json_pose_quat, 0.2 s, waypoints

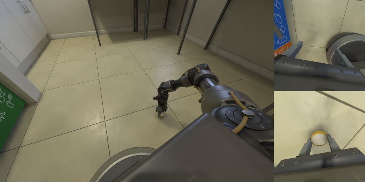R 399 -469 29, -11 -4 -99, 32 -95 0, 51. L 350 330 532, 0 0 -100, -34 -94 0, 110. Base. Head -32 46. Camera 119 -43 798, 59 -37 -72, -53 -85 0
{"right": {"position": [0.399, -0.469, 0.029], "rotation": [0.009, 0.985, 0.162, -0.060], "gripper": 0.051}, "left": {"position": [0.350, 0.330, 0.532], "rotation": [0.001, 0.985, -0.174, 0.000], "gripper": 0.110}, "base": [0.000, 0.000, 0.000], "head": [-0.557, 0.802]}

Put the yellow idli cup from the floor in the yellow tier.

{"right": {"position": [0.397, -0.472, 0.122], "rotation": [0.008, 0.985, 0.158, -0.062], "gripper": 0.048}, "left": {"position": [0.350, 0.330, 0.533]}, "head": [-0.553, 0.803]}
